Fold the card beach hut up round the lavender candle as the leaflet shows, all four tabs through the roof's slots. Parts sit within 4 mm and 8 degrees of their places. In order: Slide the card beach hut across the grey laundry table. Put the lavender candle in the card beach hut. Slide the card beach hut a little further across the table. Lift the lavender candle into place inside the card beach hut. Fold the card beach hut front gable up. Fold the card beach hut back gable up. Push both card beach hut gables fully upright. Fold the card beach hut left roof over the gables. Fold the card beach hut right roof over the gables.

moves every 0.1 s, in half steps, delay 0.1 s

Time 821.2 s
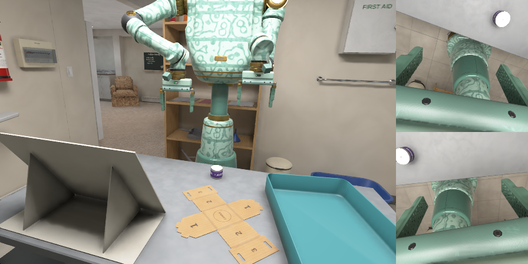C517 R479547472500600500401500514110e427458509 L557536460500600500401500515110e581499525

hold
R507494492497498500500 L500494500499504502500
R519486482494494498500 L498486499499508502500
R533476465489488498500 L498476496496514502500
R549464447483484496500 L494466492493522505500
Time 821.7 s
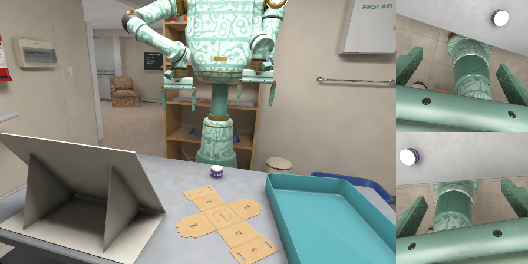C517 R482545469501600497401502511110e428457508 L557534459499600499402499519110e581498525

R559456438480480496500 L494458492492526506500
R563452436478478494500 L494454492492526506500
R563454436478480494500 L491456492493528505500
R562454435478480494500 L491456492493528505500e496496486
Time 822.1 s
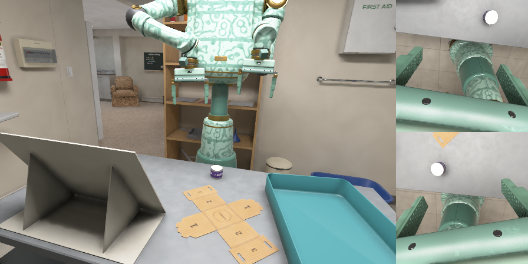C517 R495535455507598482400506495110e435454502 L555525457494600494408497538110e579498524

R562454435478478494500 L492456491492528506500e507496482
R566452433476478495500 L492454491492528506500e497494485
R566452436476478495500 L491452489490528505500e548492463
R563452436478478494500 L491456492492526506500e599486440
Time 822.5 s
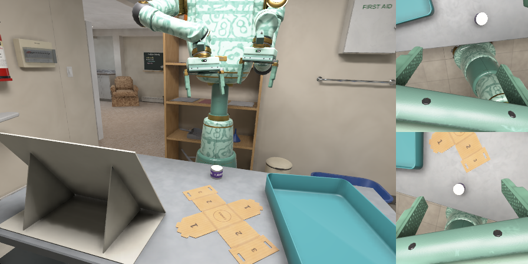C517 R510525440515593467403507477110e443451496 L553515455487599489419496558110e579497521

R565452434478480494500e544478477 L495460496495526506500e588480444
R566452436478480494500e545476478 L497456495495528506500e562476453
R563450436477478493500e547480482 L492454493493528505500e549474455
R562450437477478493500e550476482 L491454495492528506500e541474459
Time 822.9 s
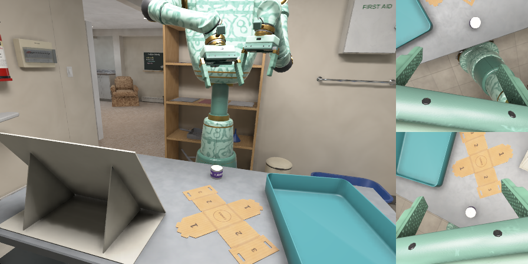C517 R524514425524586456408506461110e454447491 L552505453482597486433498574110e596493509

R562452437478480494500e553480485 L491456495493528508500e537472463
R562452437478480494500 L492456493493526508500e531470464
R554460449481482494500 L494462495495522506500e525474471
R536472465487488497500 L495474496496516505500e517482480
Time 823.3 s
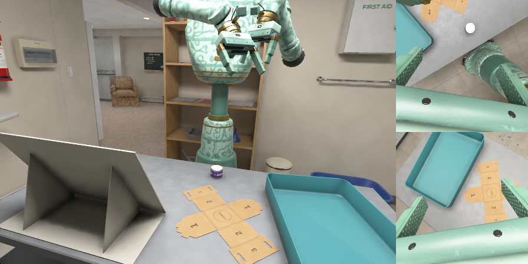C517 R538504411536577447416502446110e466443488 L550495452474595485450500586110e605487501

R517484480491494498500 L496486499497508503500
R505492494 L496494502
L499498502500500500500
hold
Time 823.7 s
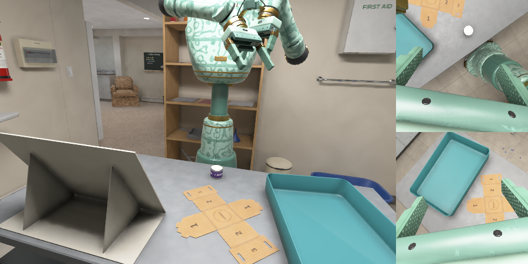C517 R541501407539574445418500442110e471443487 L549493451472595486455500589110e607484498

hold
B500497494
B500490479
B500483464
